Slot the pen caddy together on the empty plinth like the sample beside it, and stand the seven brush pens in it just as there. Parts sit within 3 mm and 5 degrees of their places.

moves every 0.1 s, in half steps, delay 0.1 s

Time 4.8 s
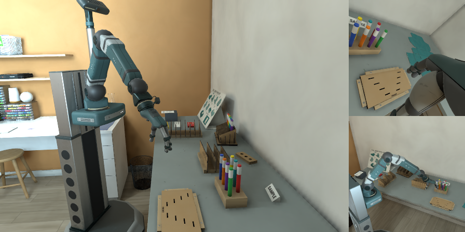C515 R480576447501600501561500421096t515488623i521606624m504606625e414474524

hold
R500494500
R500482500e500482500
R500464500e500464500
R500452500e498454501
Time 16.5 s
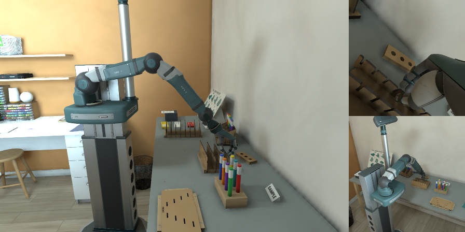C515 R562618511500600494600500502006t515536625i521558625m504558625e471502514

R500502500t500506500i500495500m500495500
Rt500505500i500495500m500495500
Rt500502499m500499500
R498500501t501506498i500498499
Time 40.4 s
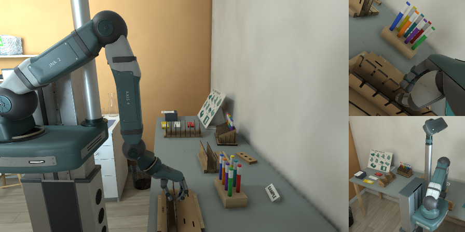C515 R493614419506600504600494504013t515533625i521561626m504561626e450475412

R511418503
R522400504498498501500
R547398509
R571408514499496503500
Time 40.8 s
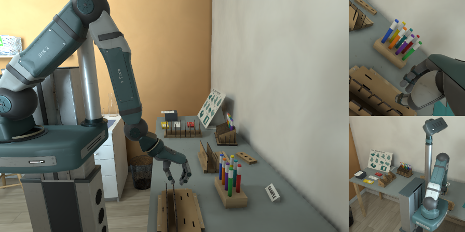C515 R499594420506600503600494505014t515532625i521562626m504561625e437460411

R593434517497496505500
R609460521497494505500
R614480523497494505500
R610492525497494503500
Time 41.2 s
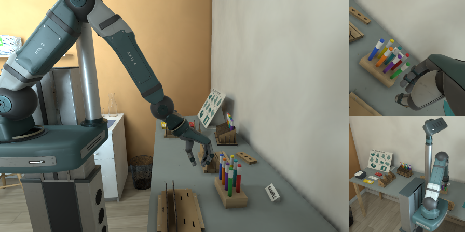C515 R521584424501600501600499509014t515532625i521562626m504561625e438462412

R591498522498496501500
R564500516498498501500
R536500508500498500500
R513500502
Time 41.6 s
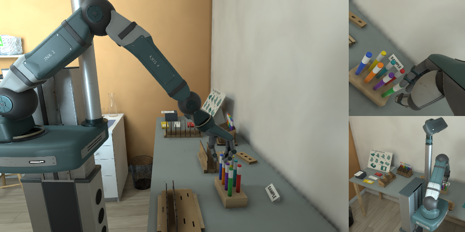C515 R536583428500600500599500511014t515532625i521562626m504561625e445469413

hold
hold
B499500500
B493500500
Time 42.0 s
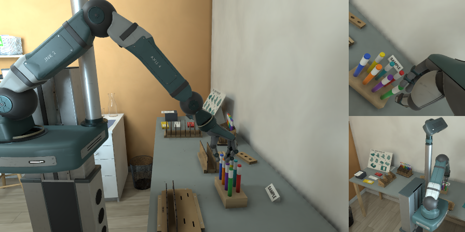C515 R536583428500600500599500511014t515532625i521562626m504561625e445469414

B483500500
B472500500
B462500500
B453500500
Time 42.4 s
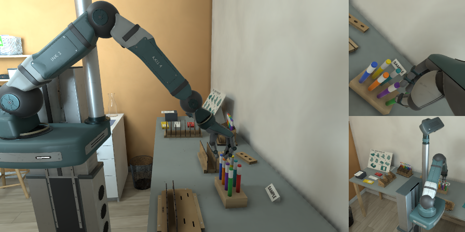C515 R537583439500600500599500511014t515532625i521562626m504561625e446469425

B446500500
B440500500
B436500500
B434500500
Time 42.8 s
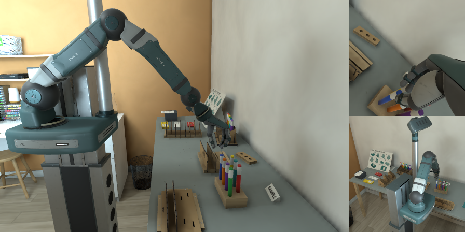C515 R539583465500600500599500511014t515532625i521562626m504561625e447469450

B434500499
B436500499
B441500500
B448500500
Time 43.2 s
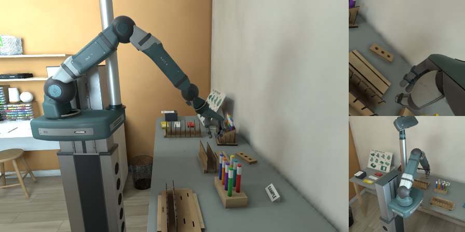C515 R540583493500600500599500511014t515532625i521562626m504561625e449469478

B455500500
B464500500
B475500500
B486500500
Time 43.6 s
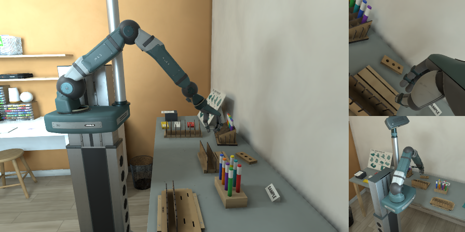C515 R541583509500600500599500511014t515532625i521562626m504561625e450469495

hold
hold
hold
hold
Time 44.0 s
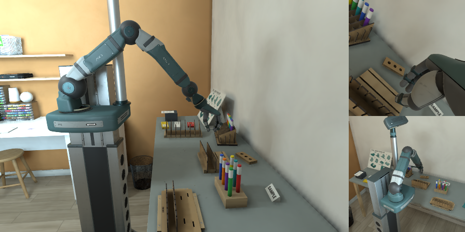C515 R541583510500600500599500511014t515532625i521562626m504561625e450469496

hold
hold
hold
R500532500
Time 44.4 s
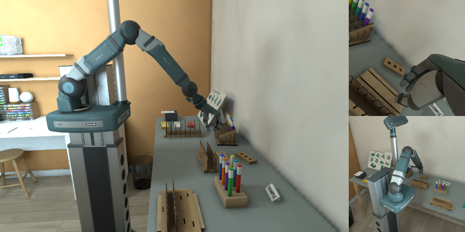C515 R541583510500600500599500511014t515532625i521562626m504561625e450469496

R501568502
R501598502
R501608502
R500592500
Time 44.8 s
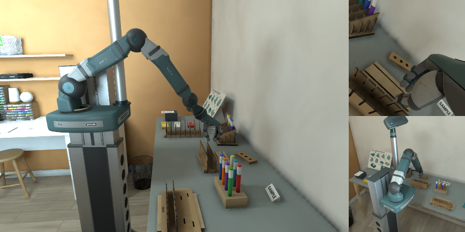C515 R542602510500600500599500511014t515532625i521562626m504561625e458481497

R498568501t500507500i500494500m500496500
R500538500
R500514500i500494500m500495501
Rt500506499i500494499m500495500
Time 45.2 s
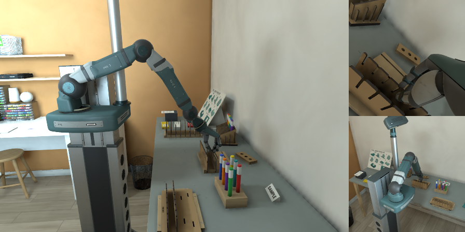C515 R542612510500600500599500511004t515538625i521557626m504557625e462488497

Rt500506500i500494500m500495500
Rt500501499i500498499m500499499
Rt500505498i499496498m500499499
Rt501509496i499494497m501498499
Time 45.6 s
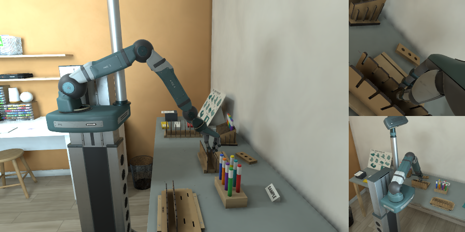C515 R541612510500600500599500511001t515538625i522555626m504555625e462488497

Rt501510496
R500492500m500497499
R500466500i499493497
R498434501
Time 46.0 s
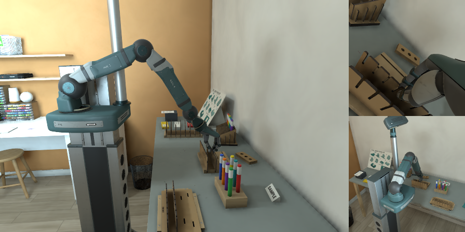C515 R542609510500600500599500511000t515540624i521555626m504554625e461486497

R496398499
R486378494499500504500
R451394476497502518500
R412426458497504530500
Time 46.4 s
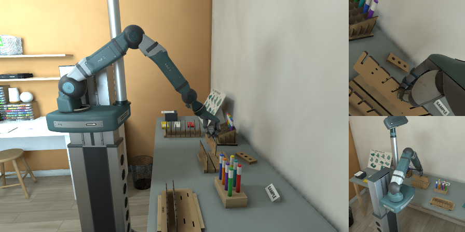C515 R537587508495600499599505510000t515539624i521554625m504554625e450469495

R388464451497506539500
R383494453497506539500
R407524464497506532500
R440540477498504521500
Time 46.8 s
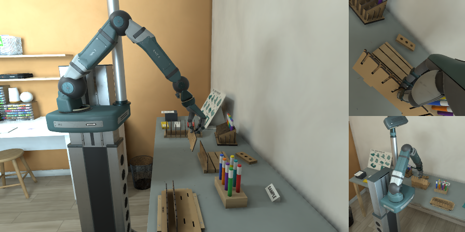C515 R513584499471596498596529506000t515539624i521554625m504554625e442460491

R471532488
R492512496499500504500
hold
hold
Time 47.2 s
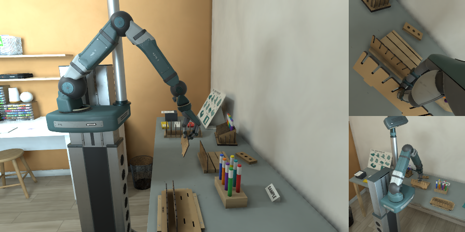C515 R509588497466594498594534505000t515539624i521554625m504554625e443461491

hold
B506500500
B517500500
B529500500
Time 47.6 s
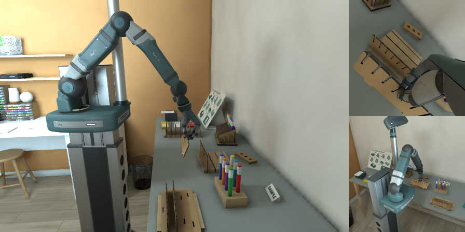C515 R509588495466594497594534505000t515539624i521554625m504554625e443461488

B539500500
B548500500
B556500500
B562500501
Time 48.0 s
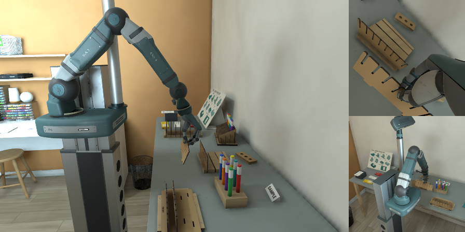C515 R508588474466594498594534505000t515539624i521554625m504554625e442461467

B564500501
B564500500
B563500500
B560500500
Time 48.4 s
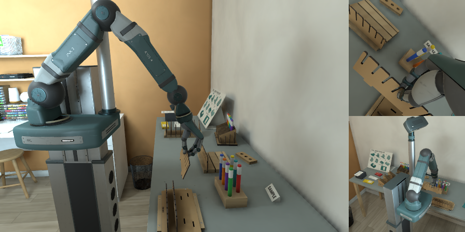C515 R506588446466594498594534505000t515539624i521554625m504554625e440461439

B554500501
B545500500
B537500500
B526500500
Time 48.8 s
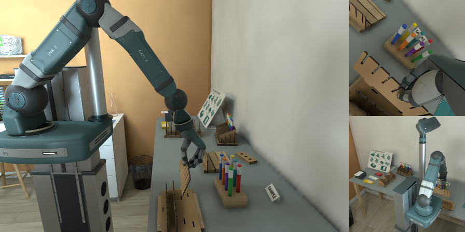C515 R505588425466594498594534505000t515539624i521554625m504554625e439461419

B514500500
hold
hold
hold
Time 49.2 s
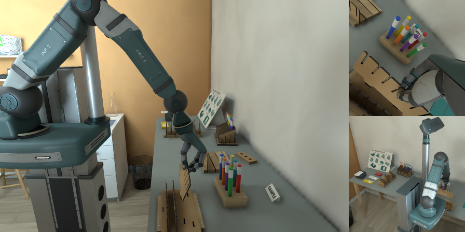C515 R505588422466594498594534505000t515539624i521554625m504554625e439461415

R499498496
hold
hold
hold
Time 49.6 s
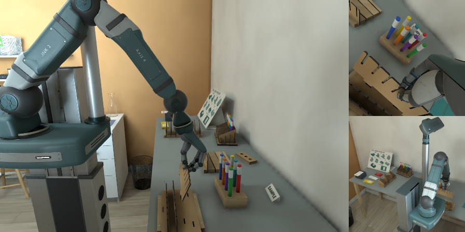C515 R505588422466594498594534505000t515539624i521554625m504554625e439461415

hold
R498528494498496494500i500495498m501497498
R496560489496492489500
R497582490
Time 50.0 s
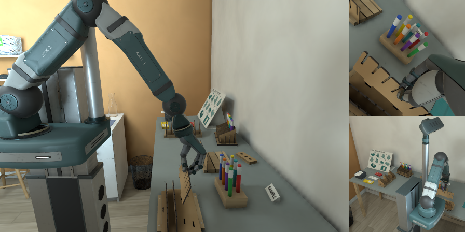C515 R505594420470595496595530508000t515540624i521554625m504554625e441464415

R497590497499498496500
R500576500
R498550501
R497524499
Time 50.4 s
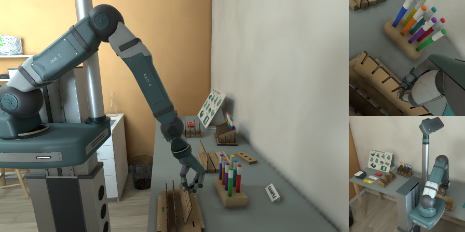C515 R505610420471596495595529508000t515540624i521554625m505554625e450474415

hold
hold
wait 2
R500502500501502502500
R502506499503506501500
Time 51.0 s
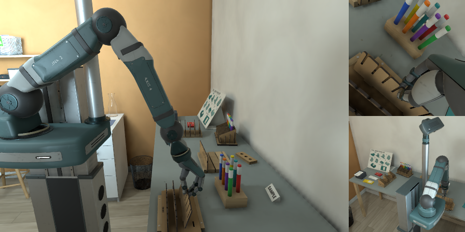C515 R504611420471596495595529508000t515540624i521554625m505554625e451475415

R506506500
R509506501
R511506501
R513504500
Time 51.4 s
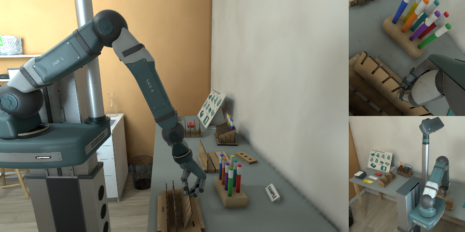C515 R506613420471596497595529506000t515540624i521554625m505554625e452477415

R508502500
hold
hold
R487496500500500485500
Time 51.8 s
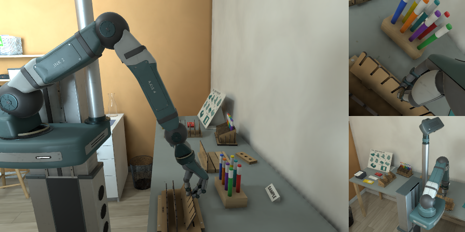C515 R507613420471596497595529506000t515540624i521554625m504555625e452477415

R477494499501500470500
R472494498503502468500
R474498498502502472500
R481500500502500479500
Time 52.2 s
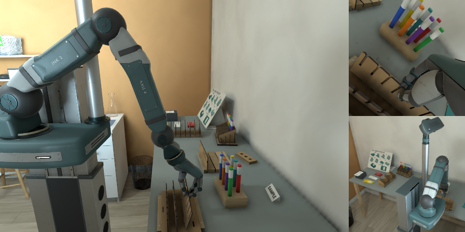C515 R504612420490599498599510505000t515540624i521554625m505555625e450474415

R485502500501500483500
R487502500500500487500
R489502499500500492500
R493504498500500494500
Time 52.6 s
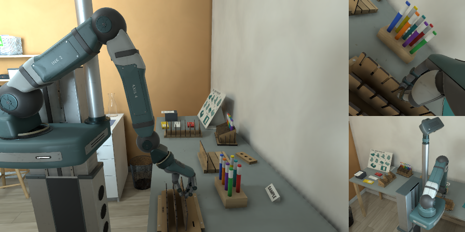C515 R501612420502600498600498505000t515540624i521554625m505555625e450475415

R496504499501500496500
hold
R498502501t501508498
hold
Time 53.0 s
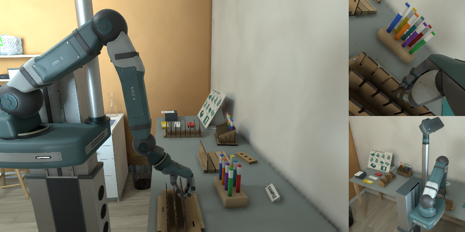C515 R500613420504600498600496505000t515540624i521554625m505555625e451476415

hold
R500500500t501504499i500497499m500498499
R500498500t500500499i500500501m500499500
Rt500498500i500502500m500502500
Rt500496500i500504500m500504500
Rt500496500i500505500m500505500
Ri500504500
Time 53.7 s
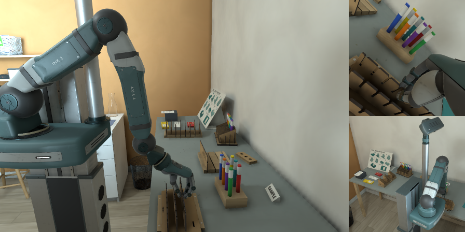C515 R500613420504600498600496505005t515536624i521557625m504557625e451475415

Rt500497500i500503500m500503500
R500480500
R500444500t500498500
R514412506
